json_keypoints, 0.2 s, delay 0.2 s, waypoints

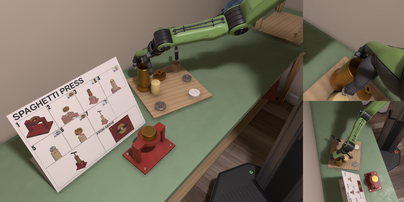R 469 -516 112, 0 0 -100, 39 -92 0, 85, tips 15 -3 124, 21 97 125, 4 97 125, -12 98 122. Base. Camera 756 366 796, -25 -68 -68, -94 35 -1
{"arm": {"points": [468.5, -516.0, 232.2, 447.7, -467.4, 112.3, 489.3, -564.3, 112.1], "thumb": [15.0, -3.3, 124.3], "index": [20.9, 96.8, 125.4], "middle": [4.0, 97.4, 125.3], "ring": [-12.2, 97.9, 121.5]}, "base": [0.0, 0.0, 0.000]}

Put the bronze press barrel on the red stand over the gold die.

{"arm": {"points": [468.1, -515.3, 233.7, 450.3, -472.7, 113.5, 485.8, -558.7, 113.8], "thumb": [15.1, 3.7, 124.4], "index": [20.9, 89.7, 125.4], "middle": [4.0, 90.5, 125.3], "ring": [-12.2, 90.9, 121.5]}, "base": [0.0, 0.0, 0.001]}
